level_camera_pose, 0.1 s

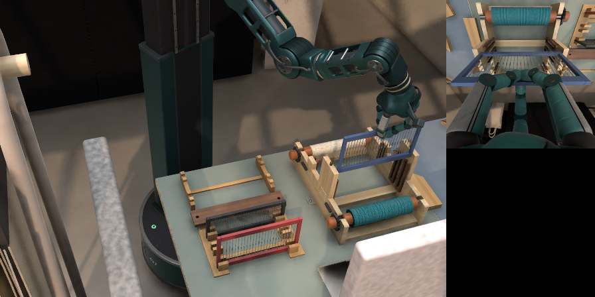R 435 944 1040, -3 100 6, -97 -4 22, 3, tips 0 -7 151, 6 3 151, -14 8 153. Base. Camera 1238, 1 70 72, 100 -2 0
R609736510497600506403496522003t500500500i500500500m500500500 B500500500

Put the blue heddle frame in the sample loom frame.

R609739510497600506403496522001t500512492i482490488m520488488
